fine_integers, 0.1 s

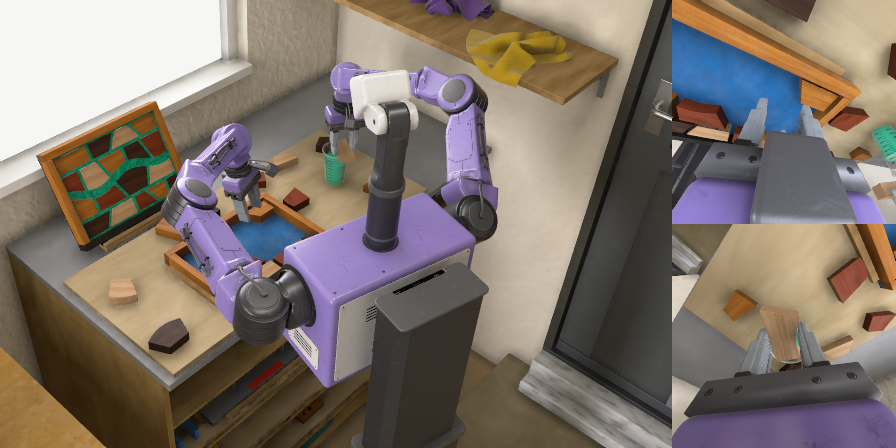R 598 -302 159, 0 0 -100, 30 95 0, 39. L 577 -11 85, -11 -16 -98, 50 -86 8, 46. Base. Camera -858 768 1457, 61 -45 -65, -55 -83 5
59809,-30198,15851,4781,31027,-73,3875,57706,-1071,8456,29052,7747,-2189,4633,0,0,0

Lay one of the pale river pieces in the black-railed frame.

56572,-23391,15891,9470,29973,65,3620,61254,1937,8486,25962,14978,-1824,4633,5,0,-3
